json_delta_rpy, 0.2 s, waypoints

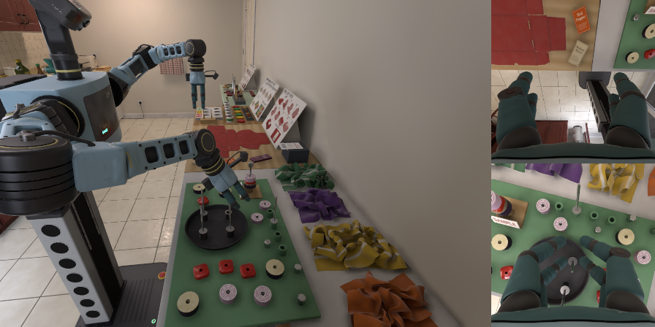R 524 -231 1019, 49 12 -87, 26 -97 1, 18, tips 19 -17 131, 19 17 131, -19 17 131, -19 -17 131. L 401 304 1170, 0 0 -100, 0 -100 0, 112, tips 19 66 131, 19 -66 131, -19 -66 131, -19 66 131. Base. Camera 455 -787 1444, 13 87 -48, 99 -14 2

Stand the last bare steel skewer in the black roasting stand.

{"right": {"position": {"x": 60.2, "y": 10.9, "z": 10.0}, "thumb": {"thumb_x": 0.0, "thumb_y": -0.5, "thumb_z": -0.1}, "index": {"index_x": 0.0, "index_y": 0.5, "index_z": 0.1}, "middle": {"middle_x": 0.0, "middle_y": -0.3, "middle_z": -0.1}, "ring": {"ring_x": 0.0, "ring_y": 0.3, "ring_z": -0.1}}, "left": {"position": {"x": 0.7, "y": 0.2, "z": -0.3}, "rotation": {"roll": -0.1, "pitch": 0.1, "yaw": 0.0}}, "base": {"forward": -0.1, "left": -0.2, "turn_left": 0.0}}
